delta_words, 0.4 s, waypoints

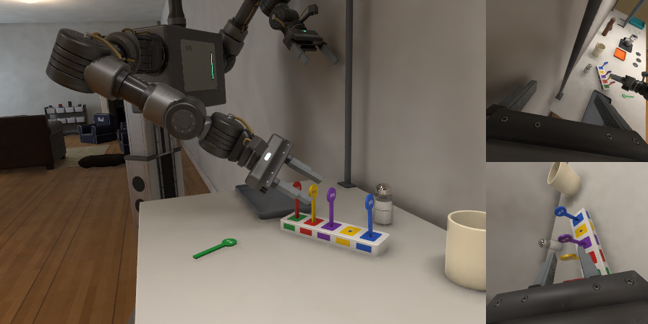R 124 218 695, 83 53 -15, -51 64 -57, 41. L 229 -45 1103, 42 65 -63, -82 -2 -57, 110. Camera 315, -1 22 98, 100 5 0

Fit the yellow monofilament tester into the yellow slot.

R right 1 tipaway 0 close 5 L right 0
